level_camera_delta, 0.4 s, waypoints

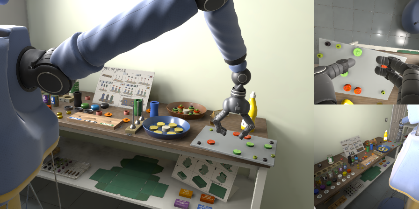R 350 484 1070, -1 100 1, -96 -2 28, 51, tips 0 -42 169, 15 32 160, -15 32 160. Base. Camera 577, 1 32 95, 100 -5 0

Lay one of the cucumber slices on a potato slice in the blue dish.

R534538484500496498493t500503495i500497500m500497500 B500500500
